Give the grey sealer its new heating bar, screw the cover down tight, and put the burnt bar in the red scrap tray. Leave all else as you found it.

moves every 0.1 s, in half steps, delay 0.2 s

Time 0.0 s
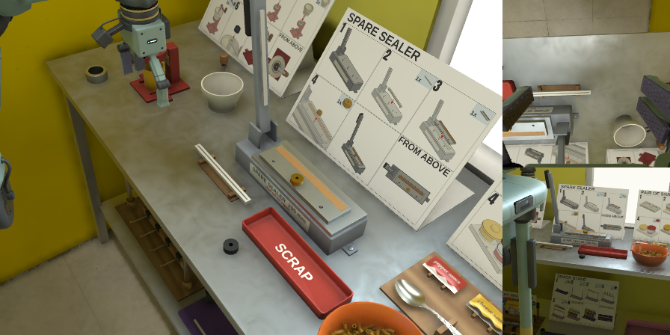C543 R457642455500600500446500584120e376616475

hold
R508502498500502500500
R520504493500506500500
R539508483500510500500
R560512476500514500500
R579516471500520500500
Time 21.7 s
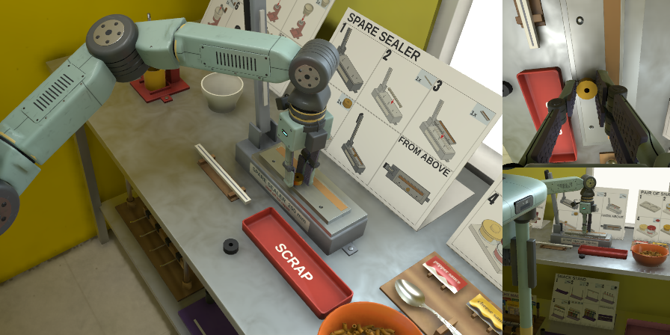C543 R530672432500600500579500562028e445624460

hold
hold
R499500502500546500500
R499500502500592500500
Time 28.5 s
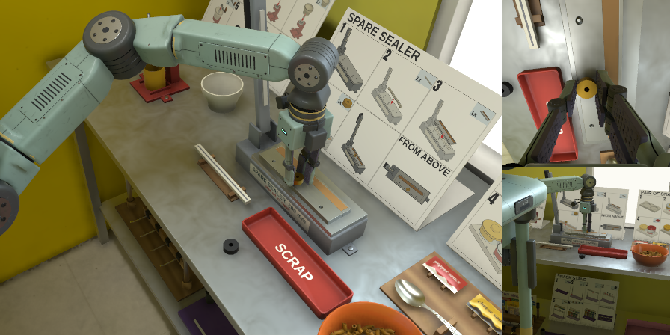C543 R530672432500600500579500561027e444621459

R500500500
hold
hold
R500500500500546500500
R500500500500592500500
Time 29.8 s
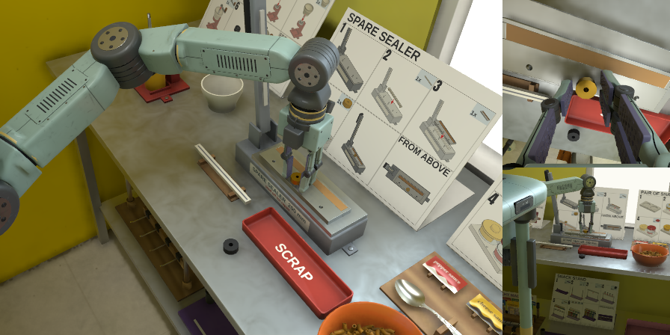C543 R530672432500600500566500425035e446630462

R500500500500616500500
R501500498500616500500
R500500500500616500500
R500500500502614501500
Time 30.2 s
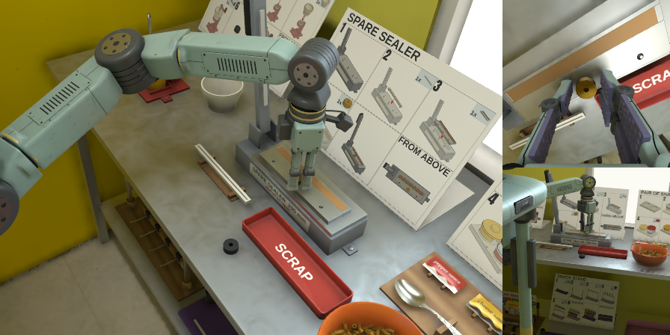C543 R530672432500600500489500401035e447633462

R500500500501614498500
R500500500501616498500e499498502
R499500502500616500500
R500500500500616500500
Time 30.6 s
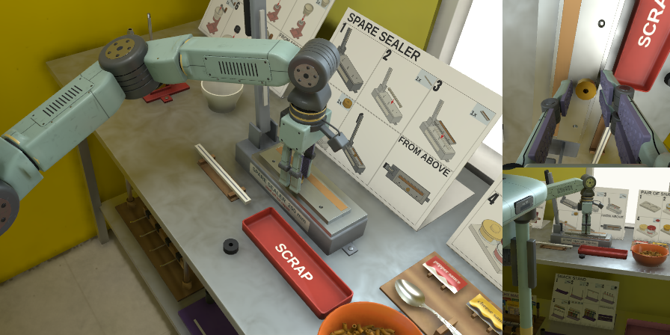C543 R530672432501600500419500441035e448635463

R500502500500614500500
R500500500502614501500e498488496
R500500500500616500500
R500498500500614500500
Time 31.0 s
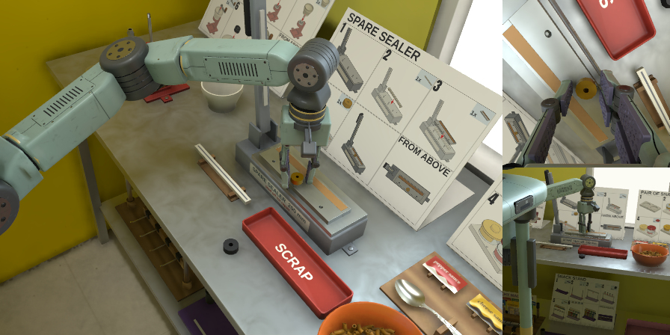C543 R530673432500600500402500520035e448636463

R502502501500614500500
R500500500500616500500e498496499
R500500500501614498500e493486500
R500498500501606498485
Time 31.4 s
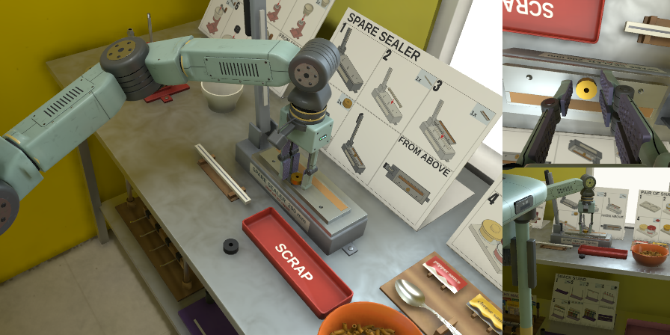C543 R530673432500600500448500586035e448636463

R500500500500568500500
R500500500500528500500
R500500500500506500500
hold
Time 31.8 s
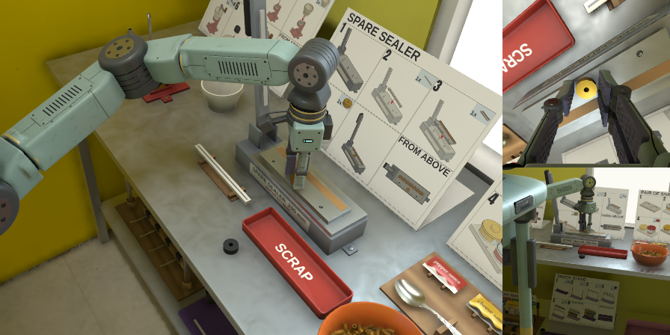C543 R530672432500600500497500600025e448636463

hold
R500500500500500500495
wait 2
R500500500500454500500
R500500500500408500500
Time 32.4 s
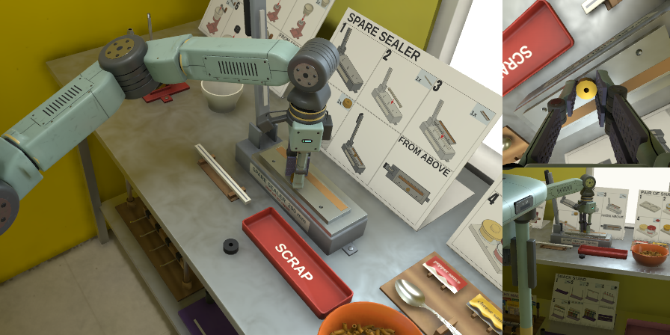C543 R530672432500600500498500600024e448636463

R500500500500386500500
R500500500500386500500
R500500500499384502500
R500500500499386502500
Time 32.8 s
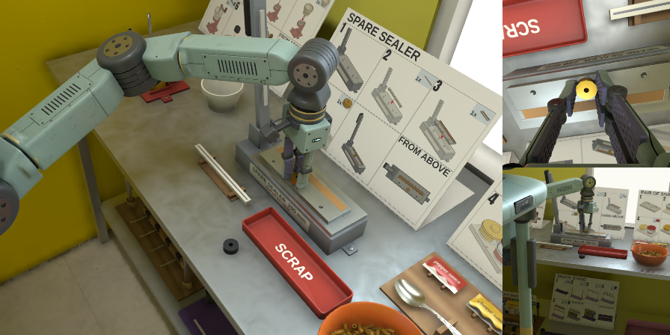C543 R530672432500600500439500579024e447633462

R500500500500384500500
R500500500500386500500
R500500500500384500500
R500500500500384500500
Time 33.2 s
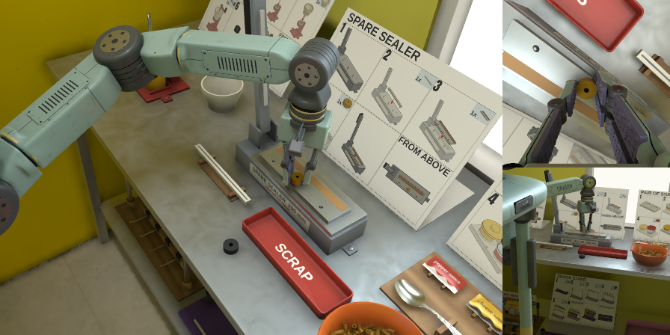C543 R530672432500600500400500509024e446629461

R500500500500386500500e492472491
R500500500500386500500e496484495
R500500500500384500500e500498500
R500500500500386500500
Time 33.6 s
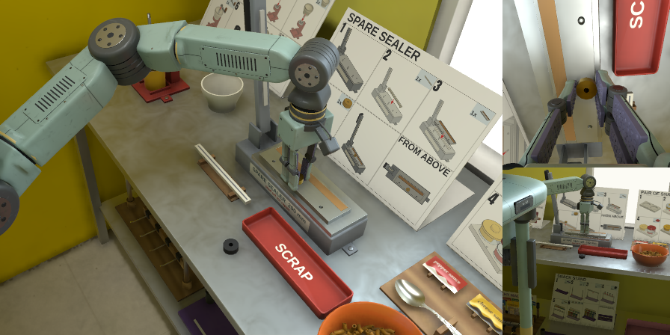C543 R530672432500600500427500432024e445625460

R500500500500386500500e502504501
R500500500500386500500
R500500500500384500500e500500500
R500500500500386500500e501506503
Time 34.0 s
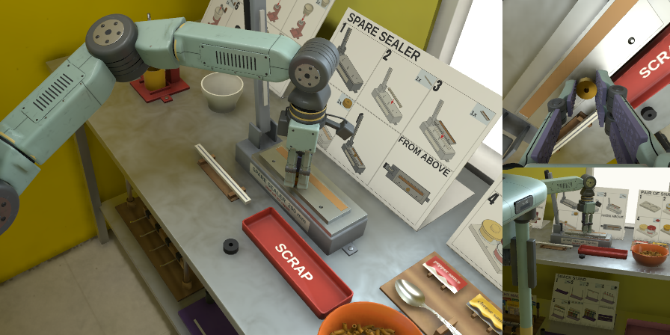C543 R530672432500600500501500400024e445625460

R500500500498384499500
R501500498500386500500e500502500
R501500498500386500500e503504499
R501500498500388500500
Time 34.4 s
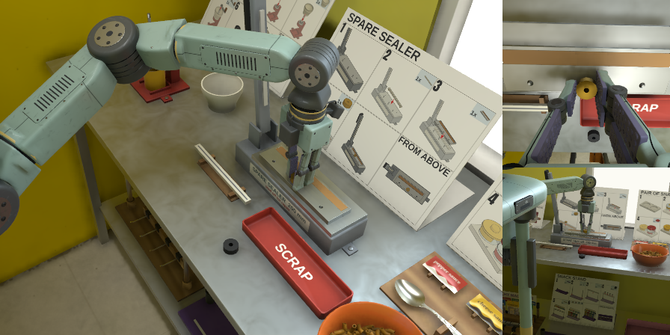C543 R530672432500600500575500434024e445625460

R500500500500386500500e498498499
R500500500500384500500e501504503
R500500500498384499500
R500500500500392500500
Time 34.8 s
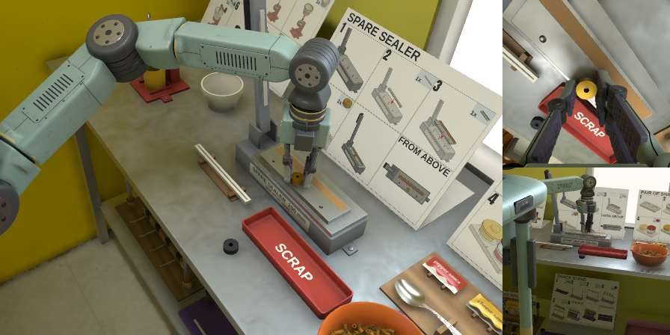C543 R530672432500600500599500510024e445625460

R500498500500432500500
R500496500500474500500
R500496500
hold
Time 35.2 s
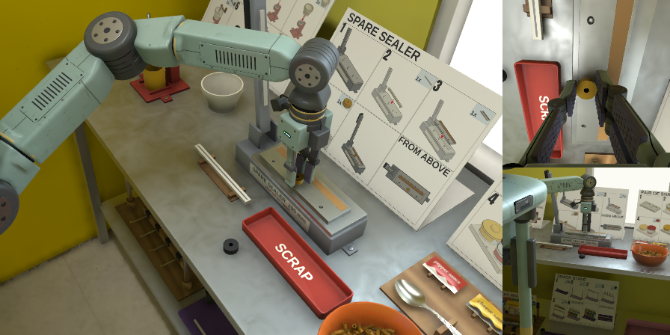C543 R530672432500600500576500566024e444622459

hold
hold
R500486500
R499474497500504500500
R492464482500518500500
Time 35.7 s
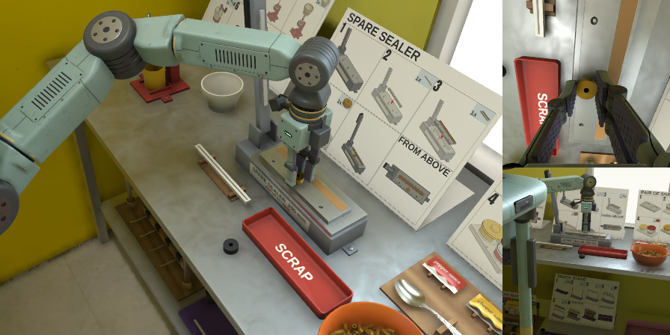C543 R530671432500600500575500566024e444622459

R481466461500536500500
R468472431500554500500e499496497
R458482412500566500500e510518503
R454492402499572502500e516524500
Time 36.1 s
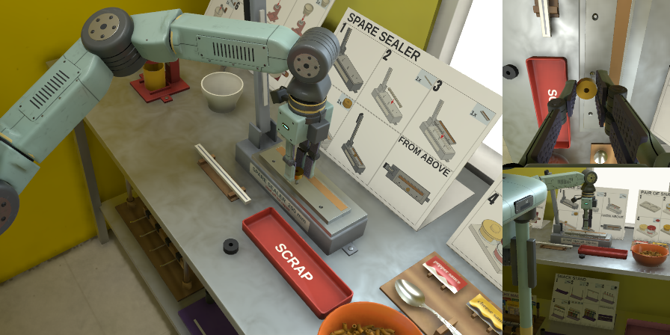C543 R527664427500600500586499552024e444620458

R454498400499572502500e517516494
R449506395499576502500
R452520399500574500500
R458546409499576502500
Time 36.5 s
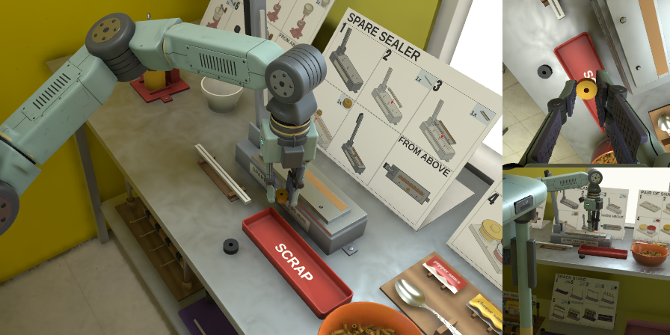C543 R518663406501600500600499502024e447623457

R467568426499574502500
R477588448499572502500
R487592470498564499500e517548507
R494582487498554499500
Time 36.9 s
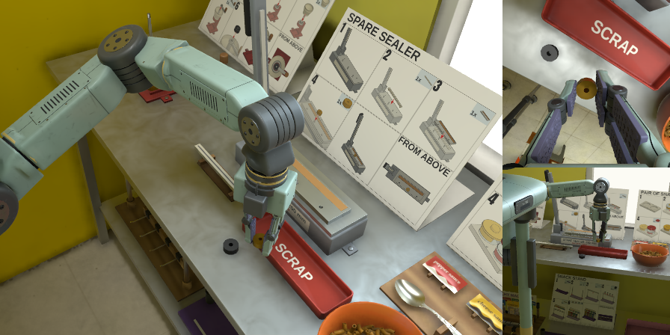C543 R510674387500600501586500449024e453631455

R497560498500540500500
R499534502500520500500
R500520500
R502510501
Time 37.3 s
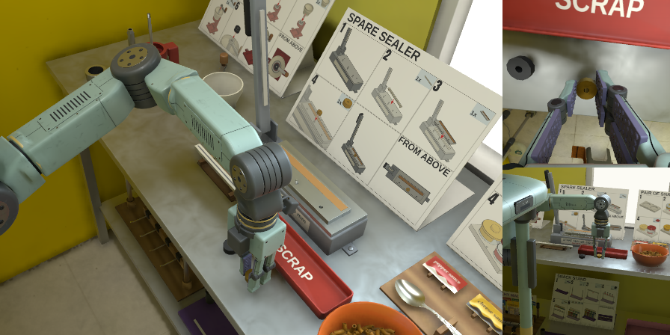C543 R509689385500600500563500422024e455638457

R502506501500500500513
hold
hold
R500500500
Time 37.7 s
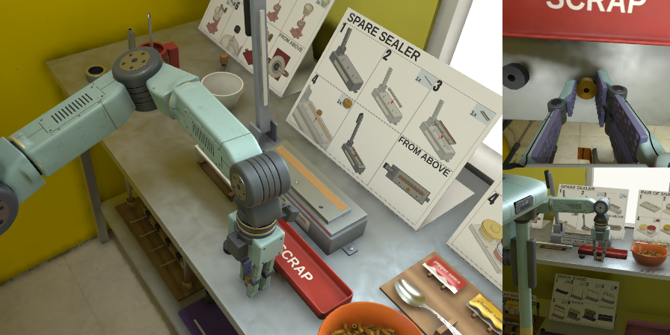C543 R509691385500600500562500421025e455639457

hold
hold
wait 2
R500480500
R500456500500502500500
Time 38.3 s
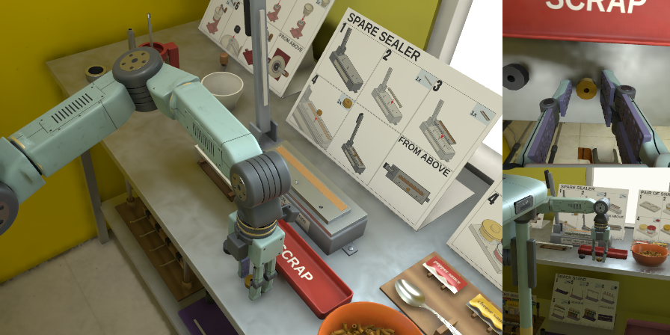C543 R509691385500600500562500421037e455639457

R501438503500520500500
R504428509500542500540
R515422527500558500500
R524418546500568500500
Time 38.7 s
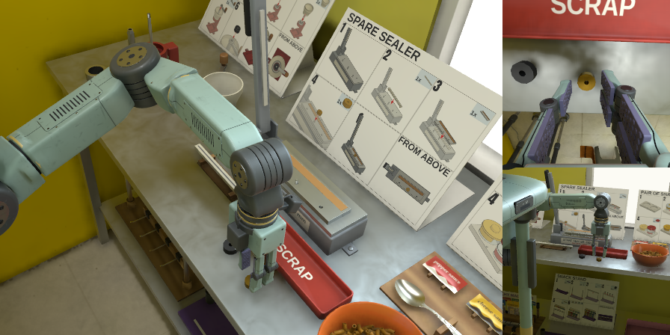C543 R509682385500600500554500416037e454634456

R536434569500574500500
R544456588502576501500e484488512
R551478601503578499500e482494515
R552492602501578498500e488502514
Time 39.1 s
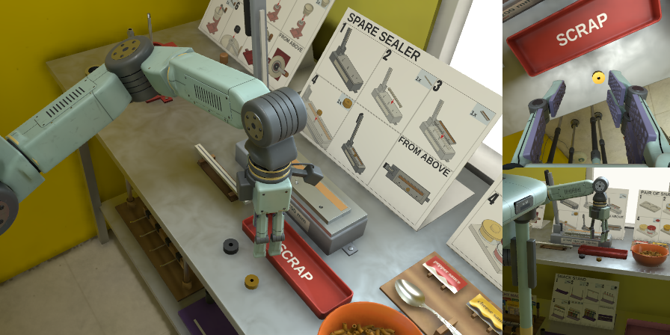C543 R514666397500600499506499400063e452632457

R553502600500578500500e491498508
R553504602501578498500e494498506
R549506592501572498500
R543510582501564498500
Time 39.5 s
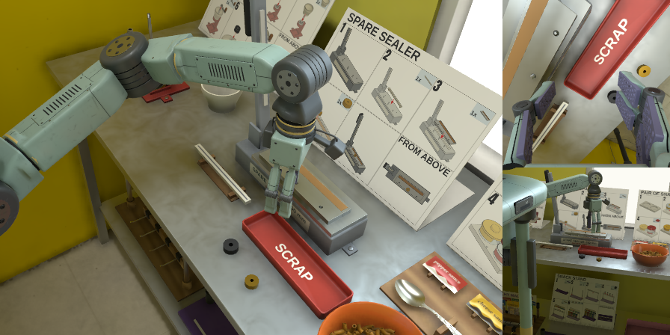C543 R525664418499600499452499412077e450632459

R532516560503548499500
R520516537503532499500
R510510515501516498500
R502504504
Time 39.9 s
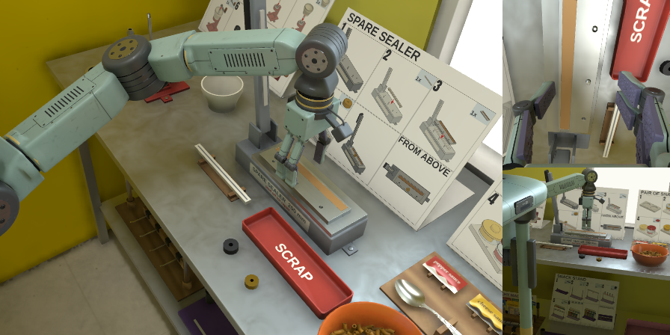C543 R533667434499600499421499439077e451635459

hold
hold
R501514498
R500526500
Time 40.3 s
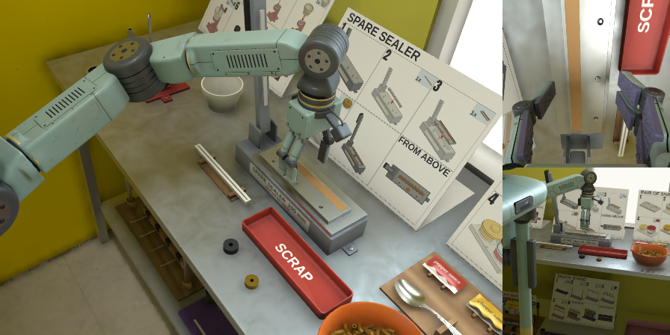C543 R533667435500600500418500442077e451635460

R500534500e495504509
R500530500e492492507
R500524500e493494505
R500518500
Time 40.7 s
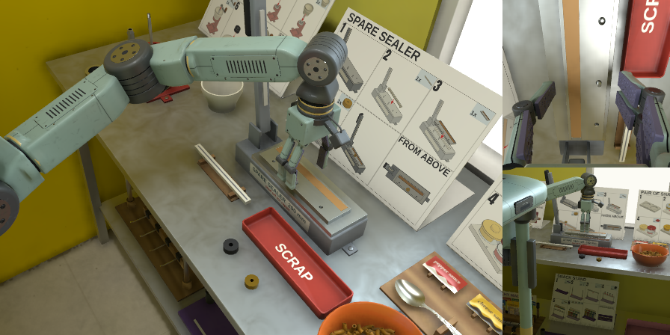C543 R533673435500600500418500442077e450636461

R500514500500500500500
R500508500
hold
hold
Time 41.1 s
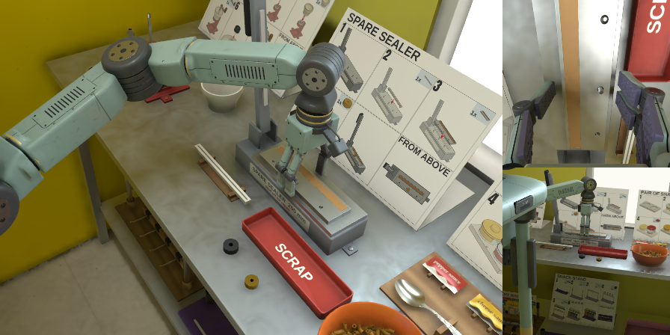C543 R533676435500600500418500442077e449636462

R500500500500500500477
hold
hold
hold
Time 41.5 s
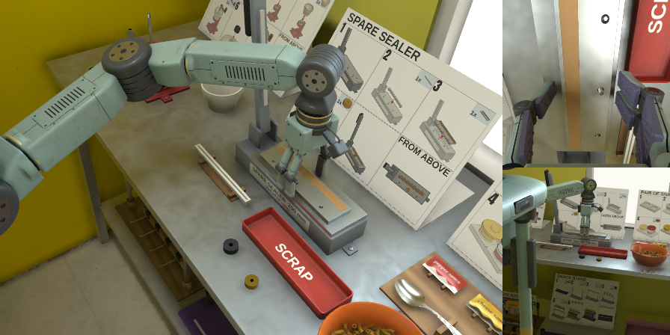C543 R533676435500600500418500442070e450636462

hold
hold
hold
R500502500500500500494
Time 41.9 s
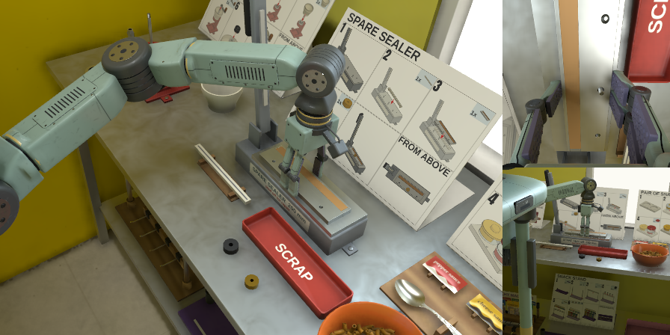C543 R533676435500600500418500442059e450636462

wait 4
R500492500
R500482500
R500466500
R500458500
R500460500
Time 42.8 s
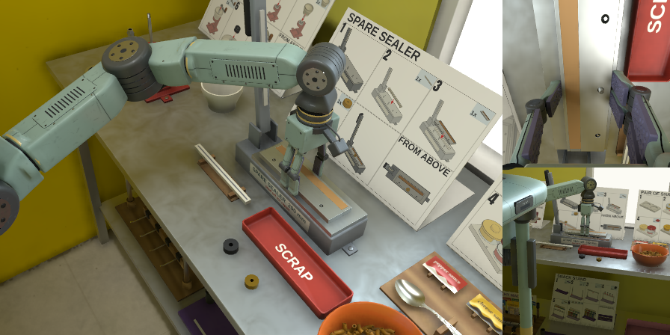C543 R533674435500600500418500442059e450635461

R497464498
R481464496
R461462492
R431470488
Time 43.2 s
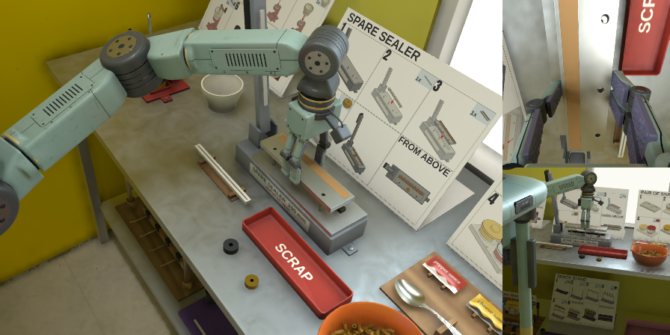C543 R533666435500600500418500442059e449631459

R404482482
R387492484
R386496490
R386498502
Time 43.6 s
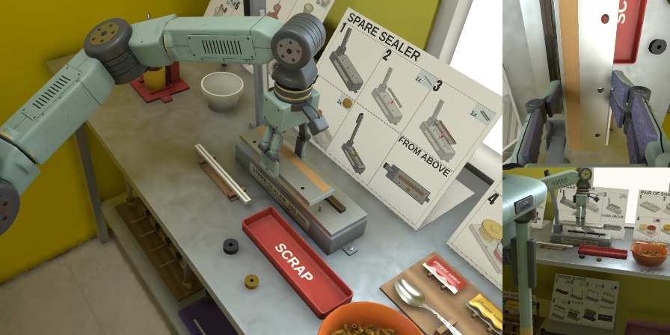C543 R517661431501600500418501442059e436628468

R383500511
R387508520
R395520527
R414550525e410520532
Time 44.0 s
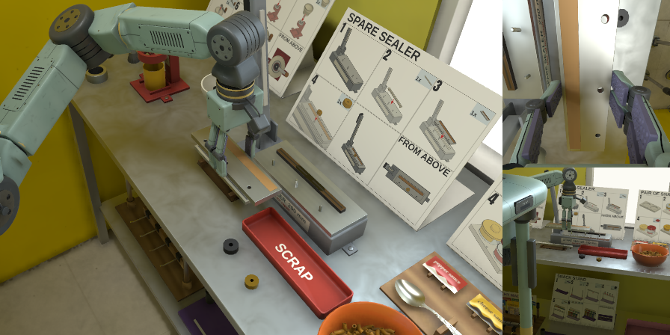C543 R492661432501600500418501442059e416629478

R438580520e423518522
R463600513e448528519
R480600507
R495580501500500500500
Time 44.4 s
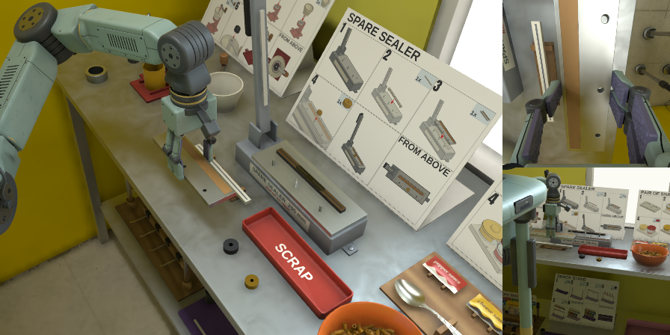C543 R476674436500600500419500442059e400634483

R498558499
R500534500
R499518502
R499508502
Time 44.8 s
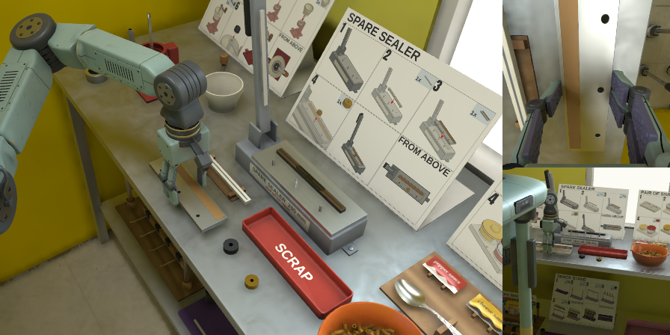C543 R475690436500600500418500442059e399640485

R500506500500500500512
hold
hold
hold
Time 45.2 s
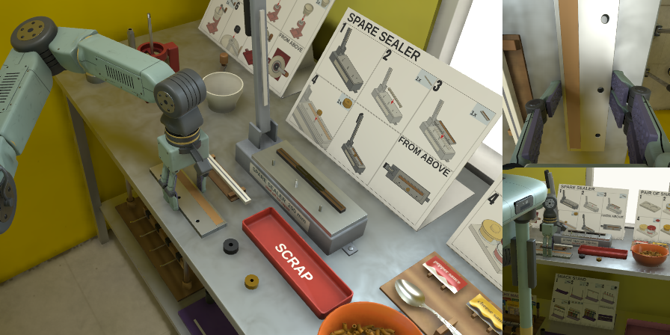C543 R475692437500600500418500442062e399641485

hold
hold
R500478500
R500456500
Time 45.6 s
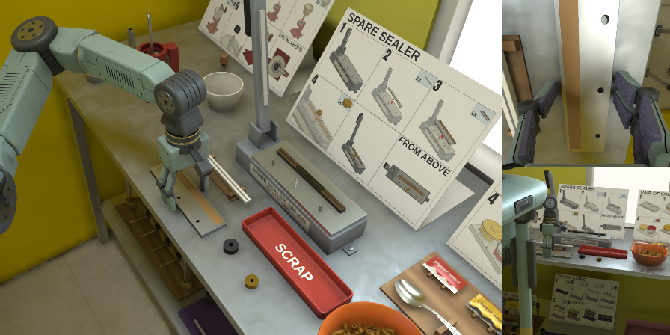C543 R475692437500600500418500442071e399641485

R503440499
R509434501500500500460
R525422501500500500460
R542418499500500500460
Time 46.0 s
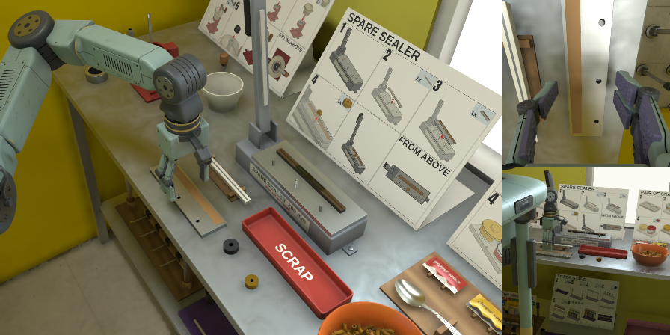C543 R475681437500600500419500442070e400635484

R568430498500500500462
R586450499
R602472499
R607490499
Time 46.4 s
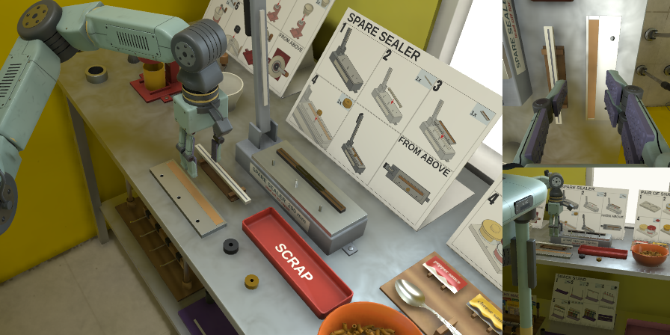C543 R489666437500600500419500442039e412628479

R611498499
R610502501
R608504500
R608504500
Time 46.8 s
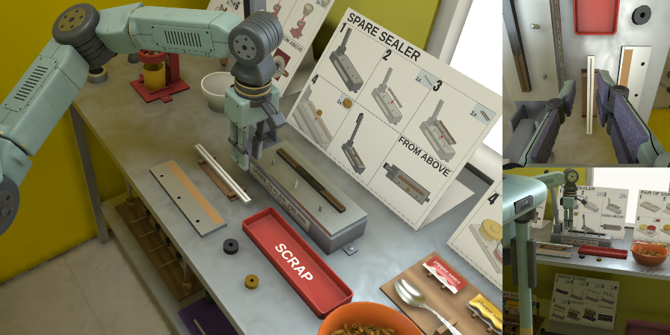C543 R511664437500600500419499442027e431627471

R599508499
R588512500
R562516501
R537518500
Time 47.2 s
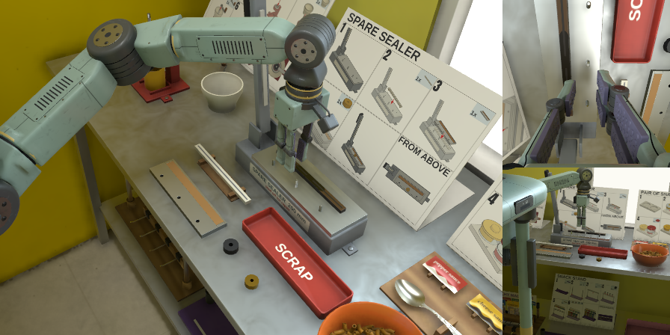C543 R532665437500600499419499442027e448628459

R518512501
hold
hold
R500500500500500500500
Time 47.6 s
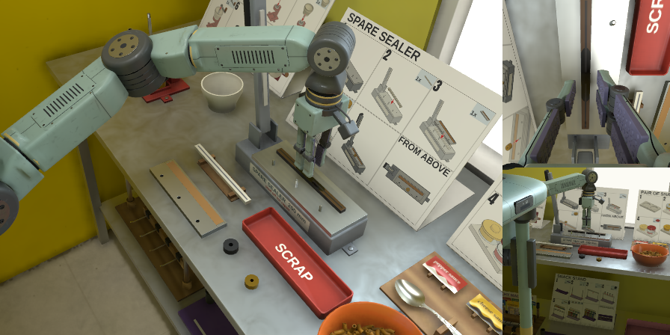C543 R537667437500600500418500442027e451630457

hold
hold
R499514502
R499526502
